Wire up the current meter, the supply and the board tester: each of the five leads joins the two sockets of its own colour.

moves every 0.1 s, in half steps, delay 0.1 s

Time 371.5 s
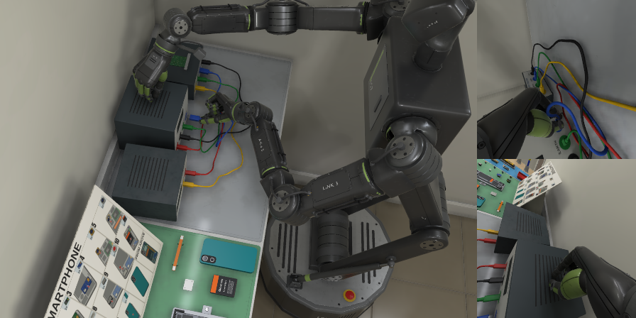C557 R465797491496600496435494424000t515537624i516556626m506543574r490541566l479539559e552755532 L501828496418556492497483402000t513462625i517446626m506455565r490458557l478459552e556789403

hold
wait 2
L497498499
L496498500
hold
L493500499
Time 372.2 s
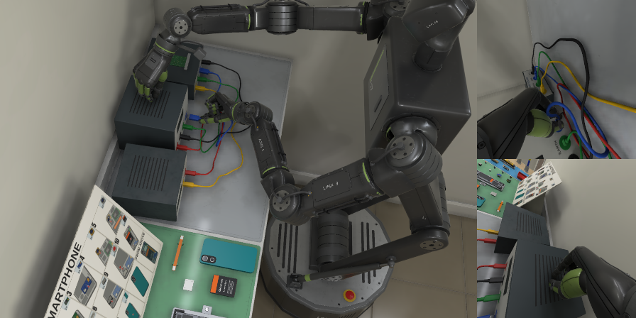C557 R465797491496600496435494424000t515538624i516556626m506543574r490541566l479539559e552755532 L500827496418556492498483401000t513462625i517446626m506455565r490458557l478459552e557789404

Rt500499501 L492500497
L492500497
L489500496t502489496i500511496r500500501
L487500497t503487496i501512496r500499500
Rt501498501 Lt503485495i502513495m500500499r500499499
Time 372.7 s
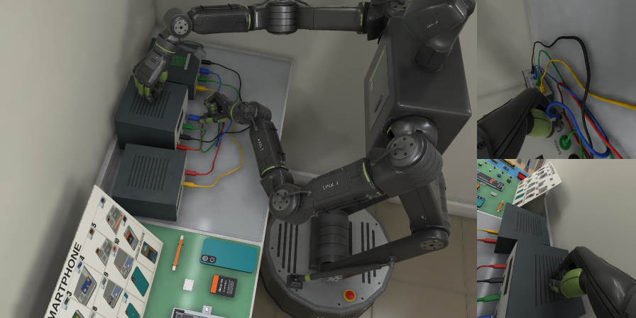C557 R465797491496600496435494424000t514538625i516556626m506543574r490541566l479539559e552755532 L500827496418557492498483401000t513462625i516447626m506455565r490458558l479459552e556788404

Lt503484495i502515495l500500499
L489500496500500500500t503482494i502516494m500500498
Rt501498500 Lt503481493i502517493r500500499
hold
hold
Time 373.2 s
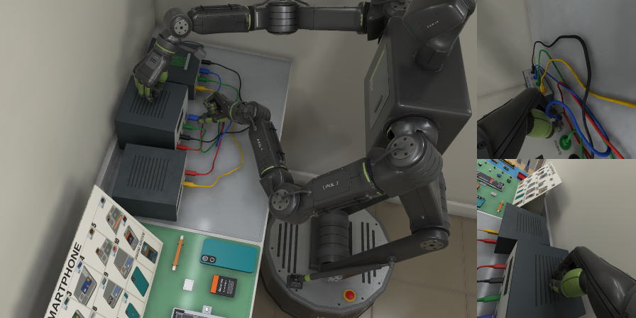C557 R465797491495600496435494424000t514538625i516556626m506543574r490541566l479539559e552755532 L499827496418557493497483401000t514462625i519448626m506455563r490457556l478459551e556788404

L492504497494500501500
L490504498490500503500
L489504501492500502500
L487504500
L484502499
